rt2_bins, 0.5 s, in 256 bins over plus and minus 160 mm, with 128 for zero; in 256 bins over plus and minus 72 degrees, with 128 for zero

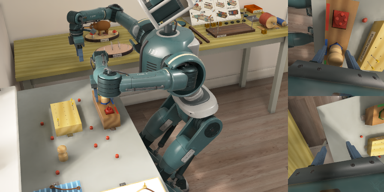R 375 -359 175, 0 1 -100, 0 100 1, 64. L 325 -54 86, 0 0 -100, 99 -10 0, 60. Base. Camera 588 1346 970, -26 -81 -53, -95 33 -2

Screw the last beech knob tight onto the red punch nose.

0 128 128 128 128 128 128 108 128 128 129 128 128 188 117 128 128 128
